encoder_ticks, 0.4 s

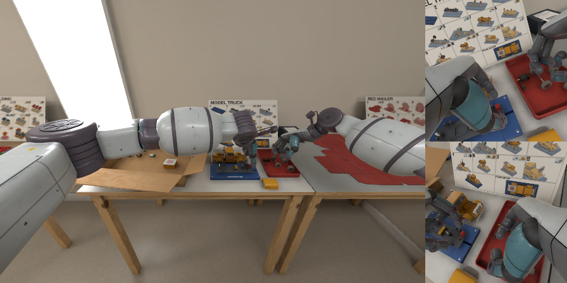R joints 108 55 -66 79 104 -69 23, 843 -304 81, -34 53 -77, 94 20 -28, 10, tips 24 36 134, 26 80 136, 9 54 93. L joints 125 17 -92 93 55 -67 89, 828 -179 78, 0 -28 -96, -100 0 0, 22, tips 21 -29 154, 23 -88 155, 9 -54 93. Torso joints 292. Base. Head 0 28. Camera 266 0 469, 88 0 -47, 0 -100 0
3278,2675,1300,2945,3232,1265,2308,10,24,36,134,26,80,136,9,54,93,3476,2247,1007,3101,2673,1288,3056,22,21,-29,154,23,-88,155,9,-54,93,292,0,0,2048,2047,2366

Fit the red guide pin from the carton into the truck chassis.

3278,2675,1300,2945,3232,1265,2308,10,24,36,134,26,80,135,9,55,93,3476,2247,1007,3102,2674,1288,3056,21,22,-29,153,23,-88,154,9,-54,92,292,0,0,2048,2048,2366
